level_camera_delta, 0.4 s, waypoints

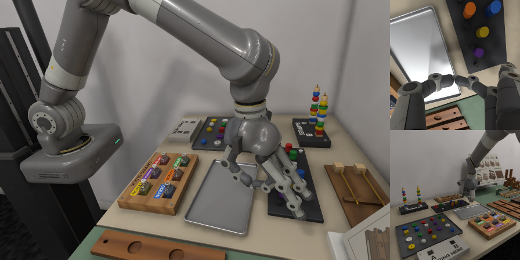R 97 335 380, 3 100 -2, 77 -4 -64, 0, tips 0 -14 158, 30 107 171, 0 9 160, -30 108 169. Base. Camera 391, -5 43 90, 99 11 0

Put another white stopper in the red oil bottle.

R412486569500462500499t500503499i500504498m500496497r500492505 B500500500
